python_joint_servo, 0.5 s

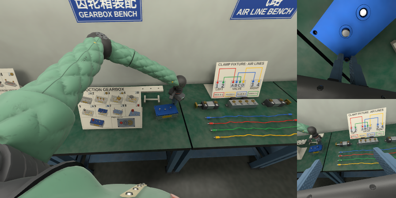R joints -13 48 69 135 -81 92 -9, 421 -583 1372, 77 40 -50, 46 -89 1, 110. L joints 89 20 -120 91 -91 60 -143, 769 -7 887, 0 1 -100, 57 82 0, 15. Torso joints 827. Base. Head 16 47. Camera 138 16 1585, 65 19 -74, 28 -96 -1
right.servo_j([-0.233, 0.832, 1.198, 2.360, -1.409, 1.606, -0.157])
right.gripper.move(0.110)
left.servo_j([1.559, 0.340, -2.094, 1.581, -1.596, 1.045, -2.496])
left.gripper.move(0.015)
torso.move(0.827)
base.move(0.000, 0.000, 0.000)
head.move(0.279, 0.820)

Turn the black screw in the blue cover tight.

right.servo_j([-0.233, 0.833, 1.199, 2.360, -1.409, 1.606, -0.156])
left.servo_j([1.553, 0.346, -2.083, 1.584, -1.606, 1.048, -1.392])
